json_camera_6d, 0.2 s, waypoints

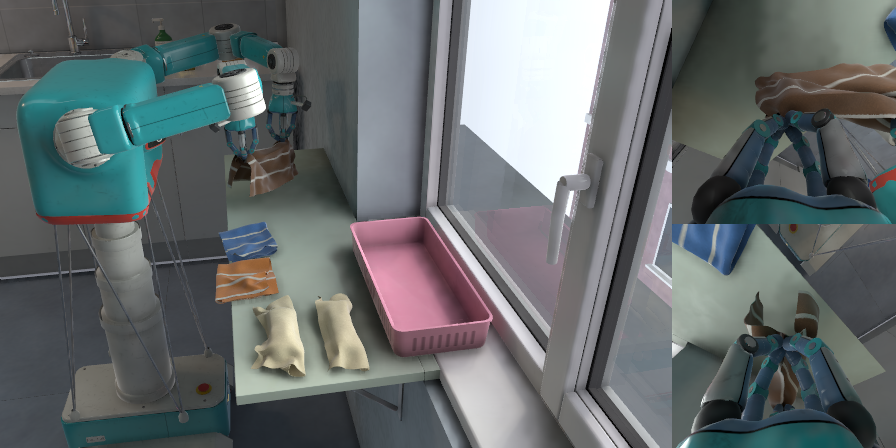R -245 -189 1642, 5 86 51, -14 -50 86, 8, tips 0 -10 123, 7 0 122, 0 11 123, -7 0 123. L -152 -247 1748, -4 91 41, 13 41 -90, 5, tips 0 11 121, 1 0 123, 0 -7 122, -11 0 121. Base. Camera 768, -1 -88 -47
{"right": {"position": [-0.245, -0.189, 1.642], "rotation": [-0.989, 0.116, -0.092, -0.138, -0.496, 0.857], "gripper": 0.008, "thumb": [0.000, -0.010, 0.123], "index": [0.007, 0.000, 0.122], "middle": [0.000, 0.011, 0.123], "ring": [-0.007, 0.000, 0.123]}, "left": {"position": [-0.152, -0.247, 1.748], "rotation": [0.990, -0.016, 0.138, 0.132, 0.411, -0.902], "gripper": 0.005, "thumb": [0.000, 0.011, 0.121], "index": [0.001, 0.000, 0.123], "middle": [0.000, -0.007, 0.122], "ring": [-0.011, 0.000, 0.121]}, "base": [0.000, 0.000, 0.000]}

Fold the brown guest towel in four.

{"right": {"position": [-0.242, -0.186, 1.634], "rotation": [-0.967, 0.167, -0.190, -0.249, -0.485, 0.838], "gripper": 0.000, "thumb": [0.000, 0.010, 0.109], "index": [-0.022, 0.000, 0.099], "middle": [0.000, -0.021, 0.099], "ring": [0.023, 0.000, 0.098]}, "left": {"position": [-0.165, -0.249, 1.749], "rotation": [0.969, -0.065, 0.238, 0.244, 0.407, -0.880], "gripper": 0.000, "thumb": [0.000, -0.007, 0.109], "index": [-0.027, 0.000, 0.096], "middle": [0.000, 0.022, 0.099], "ring": [0.016, 0.000, 0.102]}, "base": [0.000, 0.000, 0.000]}
